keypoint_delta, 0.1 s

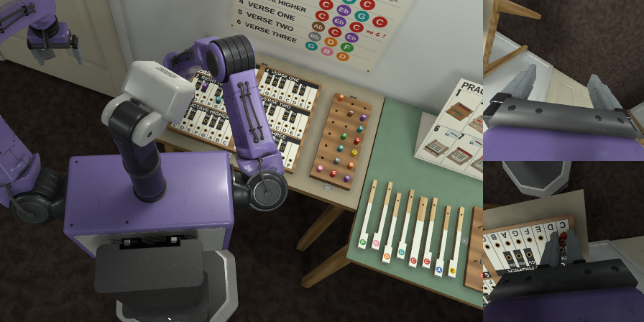R -108 1232 704, -7 98 -20, -94 0 33, 15. L -425 1036 757, 0 100 0, -100 0 -8, 94. Base. Camera 1290, 7 91 41, 100 -8 0

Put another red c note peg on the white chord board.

R500506500493500503506500498 L500500500 B500500500
